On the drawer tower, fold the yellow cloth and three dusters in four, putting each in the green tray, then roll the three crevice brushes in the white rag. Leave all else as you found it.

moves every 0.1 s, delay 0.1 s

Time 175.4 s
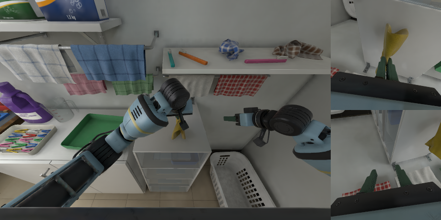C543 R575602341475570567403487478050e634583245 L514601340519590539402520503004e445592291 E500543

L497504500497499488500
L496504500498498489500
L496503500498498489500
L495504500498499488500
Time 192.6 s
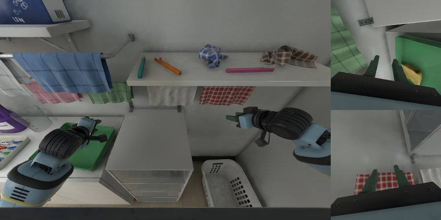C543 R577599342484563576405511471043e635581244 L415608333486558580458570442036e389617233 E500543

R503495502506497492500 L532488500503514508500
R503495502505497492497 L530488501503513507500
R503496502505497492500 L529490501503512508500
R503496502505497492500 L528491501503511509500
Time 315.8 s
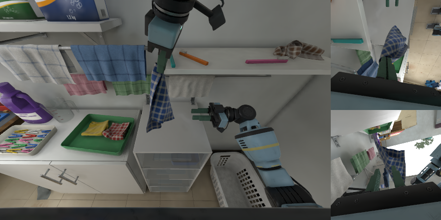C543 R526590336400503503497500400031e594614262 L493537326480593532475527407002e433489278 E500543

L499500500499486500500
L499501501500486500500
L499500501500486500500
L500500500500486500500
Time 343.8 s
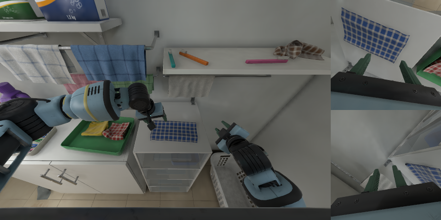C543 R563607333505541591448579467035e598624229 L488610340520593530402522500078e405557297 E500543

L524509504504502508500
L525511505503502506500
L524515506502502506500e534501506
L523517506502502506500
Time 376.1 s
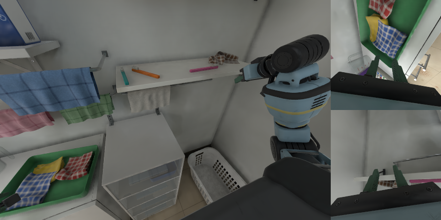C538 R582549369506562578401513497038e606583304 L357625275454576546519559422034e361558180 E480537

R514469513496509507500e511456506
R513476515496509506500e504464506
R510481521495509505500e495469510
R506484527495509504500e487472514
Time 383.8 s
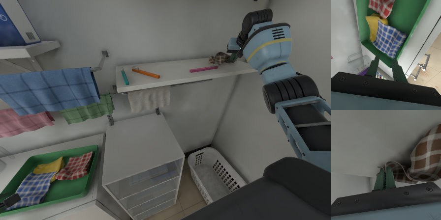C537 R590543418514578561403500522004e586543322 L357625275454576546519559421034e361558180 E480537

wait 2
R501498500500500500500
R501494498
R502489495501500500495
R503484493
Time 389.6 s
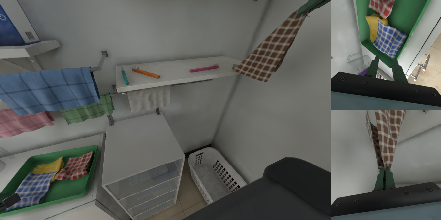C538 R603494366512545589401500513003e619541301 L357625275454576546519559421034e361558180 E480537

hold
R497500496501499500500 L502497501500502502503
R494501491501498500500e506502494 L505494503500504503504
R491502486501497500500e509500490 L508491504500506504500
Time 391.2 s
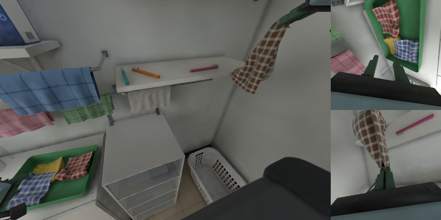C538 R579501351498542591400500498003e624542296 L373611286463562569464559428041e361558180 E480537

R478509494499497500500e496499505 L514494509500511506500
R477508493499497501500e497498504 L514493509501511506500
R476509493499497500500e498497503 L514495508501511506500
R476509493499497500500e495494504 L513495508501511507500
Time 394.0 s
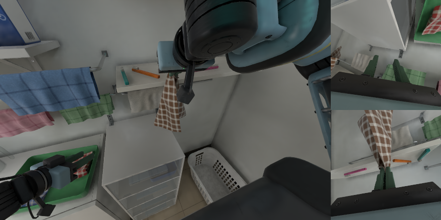C538 R501533334483557580402500479003e584513313 L424602307523551583403509522041e360566203 E480537

R473511499498499500500 L522498502500509506500
R478510500498499499500 L518499502500508504500
R485506500 L513499501500506503500
R492503499 L507499500500503502500
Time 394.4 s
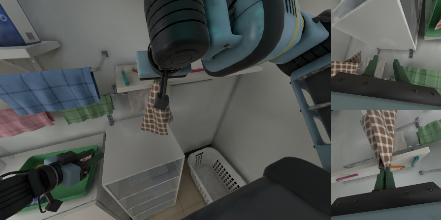C538 R490537334483560578402500478003e574512315 L432602308530553580406501535041e361566210 E480537

hold
L501500500
hold
hold
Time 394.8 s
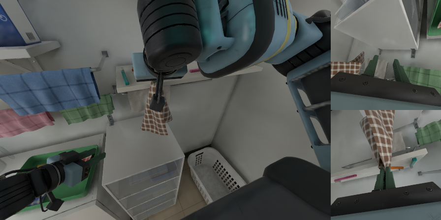C538 R489538334482560578402500478003e571512315 L434602308531553579407500536041e361566212 E480537

hold
hold
hold
hold
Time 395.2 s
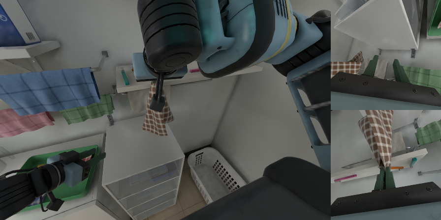C538 R489538334482560578402500478003e572512315 L434602308531553579407500536041e361566212 E480537

hold
hold
hold
hold
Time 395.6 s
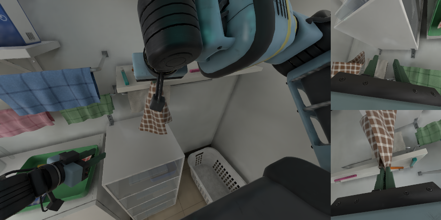C538 R489538334482560578402500478003e572512315 L434602308531553579407500536041e361566212 E480537

hold
hold
hold
hold
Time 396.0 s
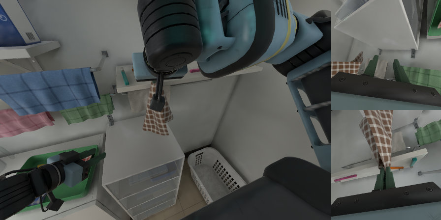C538 R489538334482560578402500478003e572512315 L434602308531553579407500536041e361566212 E480537

hold
hold
hold
hold
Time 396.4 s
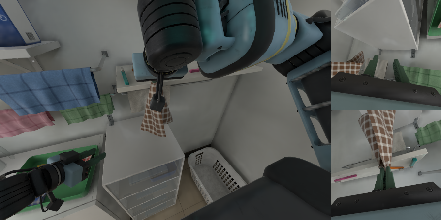C538 R489538334482560578402500478003e572512315 L434602308531553579407500536041e361566212 E480537

hold
hold
hold
hold
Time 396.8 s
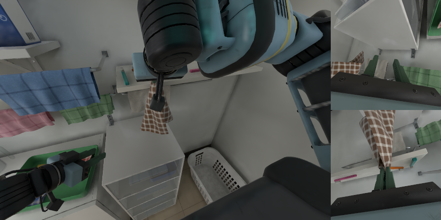C538 R489538334482560578402500478003e572512315 L434602308531553579407500536041e361566212 E480537

hold
hold
hold
hold
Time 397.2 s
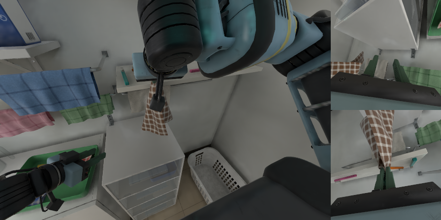C538 R489538334482560578402500478003e572512315 L434602308531553579407500536041e361566212 E480537

hold
hold
hold
hold
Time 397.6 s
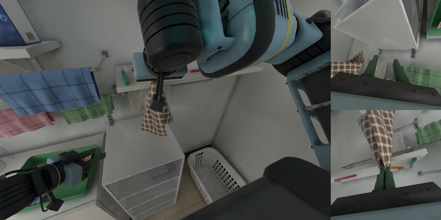C538 R489538334482560578402500478003e572512315 L434602308531553579407500536041e361566212 E480537

hold
hold
hold
hold
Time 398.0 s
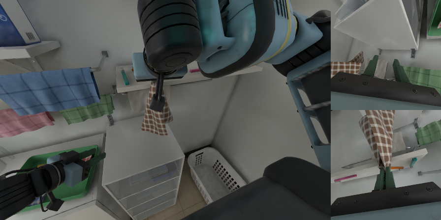C538 R489538334482560578402500478003e572512315 L434602308531553579407500536041e361566212 E480537

hold
hold
hold
R500500500499501500500 L505500501501500500500
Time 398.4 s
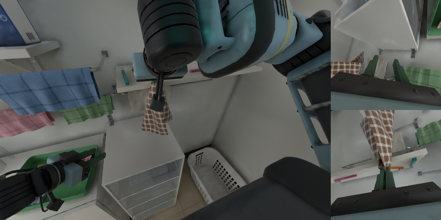C538 R489538334482560578402500478003e572512315 L434602308531553579407500536041e361566212 E480537

R499500500499503500500 L510500503502499499500
R498500500500505500500e493492497 L516499504503497499500
R498500500501506500500e492489495 L519499504504496499500
R498499499501506500500e491488494 L523498504504496499500
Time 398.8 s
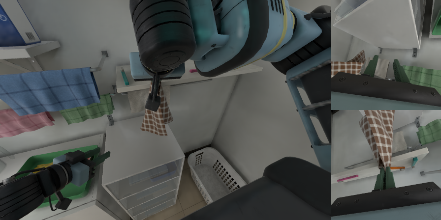C538 R489538334487560579401500483003e570510315 L439601309529550582406500533041e362569215 E480537

R498500499500507500500e489488494 L525498504504496499500
R498499500500507500500 L526496504505496499500
R498500500500507500500e490489494 L525498503505496498500
R498500500500507500500 L524497502505495498500
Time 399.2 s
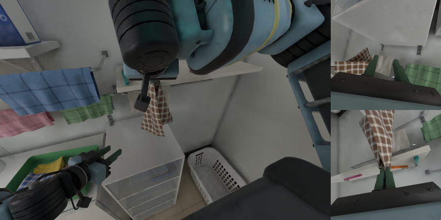C538 R488538334495560580400500493003e565505312 L449600311525544586404500528041e367578225 E480537

R498500499500507500500e489489493 L525496501506494499503
R498500500500507500500 L525496500506494500500
R498500500500506500500 L525496499506494500500
R498500500500506501500e490495496 L526496497506493499500
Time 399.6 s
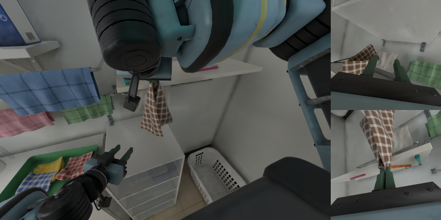C538 R487537333503560580400500503003e560501310 L459598312518536592402499519044e376588234 E480537

R498500499500506500500 L526495496506493499500e532521524
R498499499500506500500e491490492 L525493496506493499500
R498500500500506500500 L524493496506493500500
R499500500500506500500 L524493497506492500500
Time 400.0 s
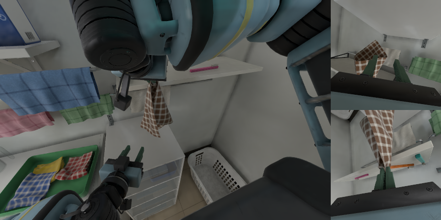C538 R486537333510560579401500512003e556499307 L470595310508527596400500509044e389597244 E480537

R499501500500505500500 L523492498506492500500
R499500500500504500500e494497497 L523489499506492500500
R499500500500503500500e495497497 L523489498506492500500
R499500500500503500500 L521488498507492500500e540510512
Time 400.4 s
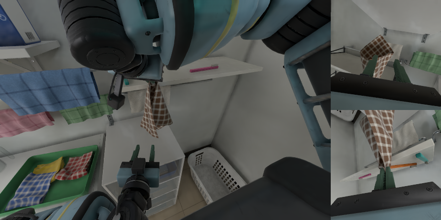C538 R486537333515560578402500519003e553497306 L480592309497519598400500497044e406603252 E480537

R499500500 L519488498506492501500e538514505
R499500500500502500500 L515490499504494501500e531513500
L511492500503496500500e523508499
R500500500500501500500 L505496500502498500500e511504499
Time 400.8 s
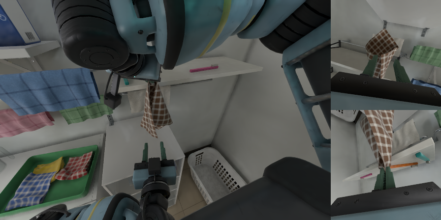C538 R485537333518560578403500523003e551497306 L487587309486512598401500486044e422608255 E480537

hold
hold
hold
L500500503e501503498
L499500506e502505496
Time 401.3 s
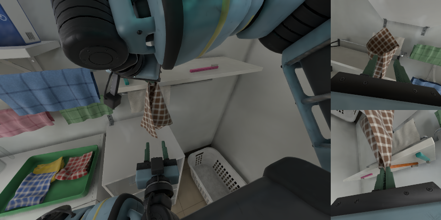C538 R485537333518560578403500523003e551497306 L488586309485510598401500485044e424609255 E480537

L499500508
L498500510
L498500513
L498500513
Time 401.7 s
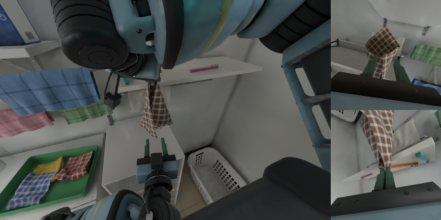C538 R485537333518560578403500523003e551497305 L487586313485510598401500485044e424610254 E480537

L498500513
L498500512
L498500509
L499500506
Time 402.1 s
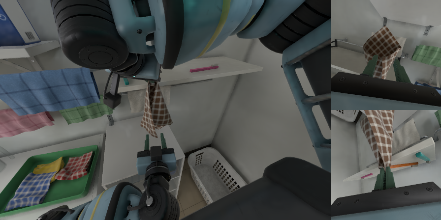C538 R485537333518560578403500523003e551497305 L487586318485510598401500485044e424609255 E480537

L499500504
hold
L500500500
hold
L500500499500499500460
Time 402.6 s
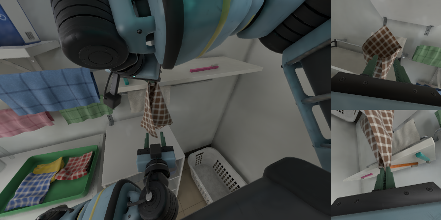C538 R485537333518560578403500523003e551497305 L486586320485510598401500485044e423609255 E480537

L500500500500499500460e500498502
L500500500500500500460e499497502
L500500500500500500472
hold
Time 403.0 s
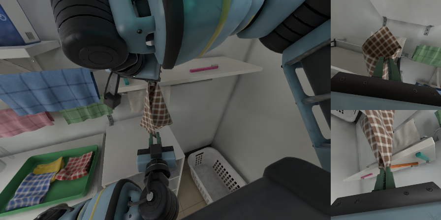C538 R485537333518560578403500523003e551497305 L486586320485510598401500485007e423608256 E480537

hold
hold
hold
hold
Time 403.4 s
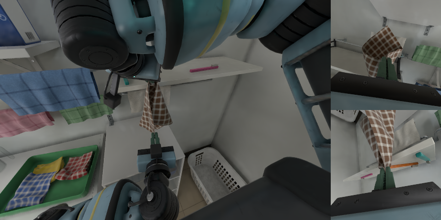C538 R485537333518560578403500523003e551497306 L486586320485510598401500484002e423608256 E480537

hold
hold
hold
hold
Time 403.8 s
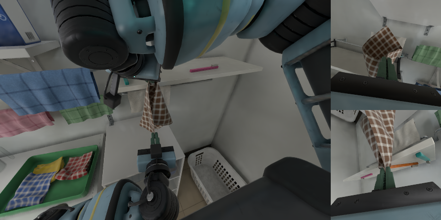C538 R485537333518560578403500523003e551497306 L486586320485510598401500485002e423609256 E480537

hold
hold
hold
hold
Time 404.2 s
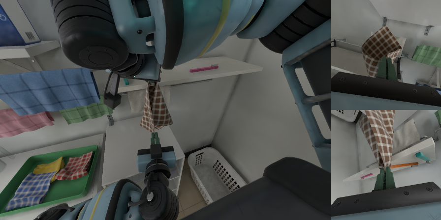C538 R485537333518560578403500523003e551497306 L486586320485510598401500485002e423609256 E480537

hold
hold
hold
hold
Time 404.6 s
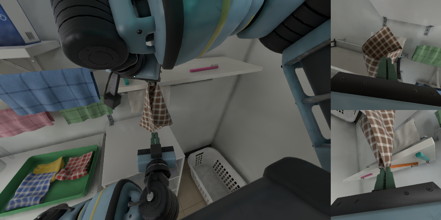C538 R485537333518560578403500523003e551497306 L486586320485510598401500485002e423609256 E480537

hold
hold
hold
hold
R501501500500499500500 L497500501500501502500
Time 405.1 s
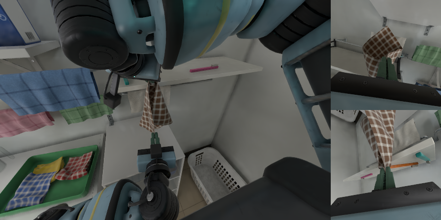C538 R485537333518560578403500523003e551497306 L486586320485510598401500485002e423609256 E480537

R501502500499498500500 L493499502499502504500
R502502500499497500500 L489499503498503506500
R503502500499497500500 L486498504497504509500
R503503500498496500500 L484498504497505510500
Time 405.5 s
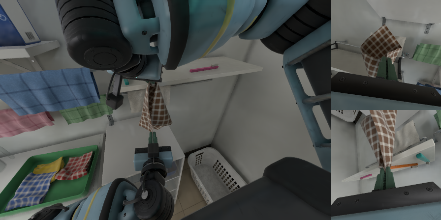C538 R486538333516561578402500520003e552497306 L484586320487511598401494487002e420607255 E480537

R503504500498495500500 L483498504496505511500
R503504501498495500500 L484498503496505511500e475485501
R503504500499495500500 L484498503496505511500
R503504500499496500500 L484497503497505511500
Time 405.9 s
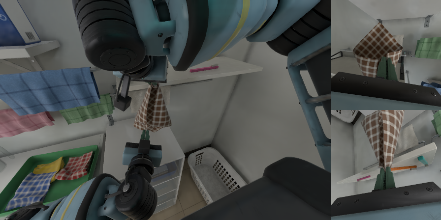C538 R487539333511563577401500513003e556499307 L477585322492515599403478495002e409602255 E480537

R503504500498496500500 L484497503497505511500
R503504500498496500500 L485497503497505511500
R503505500498496500500 L486497503497506511500
R502505500499495500500 L486497502497506511500
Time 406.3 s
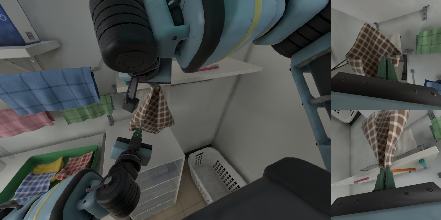C538 R489541333506564576400501507003e560500309 L470584323497518598408462504002e399596254 E480537

R502505500499495500500 L485497502497505511500e478480496
R503506500499496500500 L486497502497505512500
R503506500498496500500 L487497502497506512500
R502506500498496500500 L487497501497506511500
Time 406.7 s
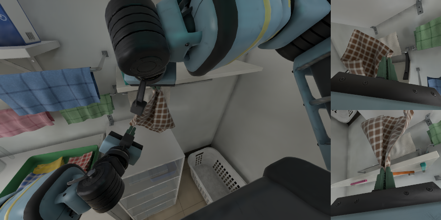C538 R490544333501566575400501500003e564502310 L464583324501522597416447513002e390588252 E480537

R502506500499496499500 L487495501498505511500
R501507500499496499500 L488495500498505511500
R501507501498496500500 L489496499497505511500
R501507501498496500500 L489495499497505511500
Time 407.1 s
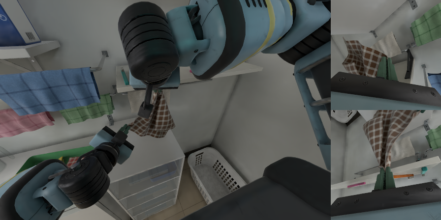C538 R490546333497567574400502494003e567504311 L459581324505527596427435522002e383581249 E480537

R501508501499496500500 L488495499497505511500
R501509501499496500500e507503501 L488495499497505511500e487478494
R501509501499495500500 L489494498498505512500
R501509500499495500500 L490493498498505512500
